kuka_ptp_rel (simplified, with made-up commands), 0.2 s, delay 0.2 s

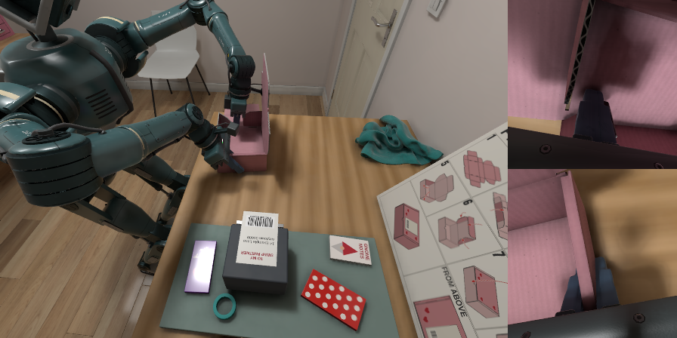R joints 110 33 -118 118 -119 62 -92, 490 -102 20, 54 6 -84, 12 -99 0, 9. L joints 109 26 -117 93 -61 69 -116, 452 78 18, -14 -15 -98, 14 -98 13, 0. Torso joints 310. Base. Camera 589 -575 539, -8 67 -74, 100 10 -2

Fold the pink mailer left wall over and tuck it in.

R: PTP_REL {A1 0.09, A2 0.03, A3 0.04, A4 0.03, A5 0.11, A6 0.03, A7 -0.06}
R: GRIP(0.0)
L: PTP_REL {A1 3.77, A2 5.67, A3 -3.19, A4 3.81, A5 -2.39, A6 -0.17, A7 -1.85}
L: GRIP(0.4)
